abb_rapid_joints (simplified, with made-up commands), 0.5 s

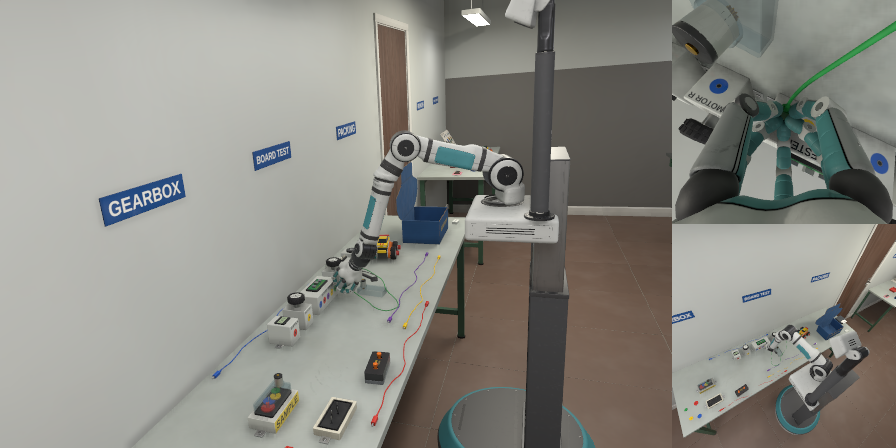R joints -18 64 98 65 -29 -102, 678 80 49, 57 -28 -77, 59 80 14, 7, tips 0 -16 145, 17 0 144, 6 7 142, -6 8 142, -8 -4 142. Torso joints 833. Base. Camera -27 1761 843, 37 -89 -28, -93 -36 -8
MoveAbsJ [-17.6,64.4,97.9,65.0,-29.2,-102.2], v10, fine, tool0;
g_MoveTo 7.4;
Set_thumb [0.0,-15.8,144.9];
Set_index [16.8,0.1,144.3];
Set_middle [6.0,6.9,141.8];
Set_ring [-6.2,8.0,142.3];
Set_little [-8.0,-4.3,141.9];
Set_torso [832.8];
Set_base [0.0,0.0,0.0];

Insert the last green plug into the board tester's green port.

MoveAbsJ [-17.4,64.7,97.4,64.1,-29.3,-101.6], v10, fine, tool0;
g_MoveTo 0.0;
Set_thumb [0.0,-5.8,138.9];
Set_index [0.4,0.1,135.3];
Set_middle [-0.5,-0.3,135.8];
Set_ring [0.4,-0.7,135.6];
Set_little [0.5,0.6,135.8];
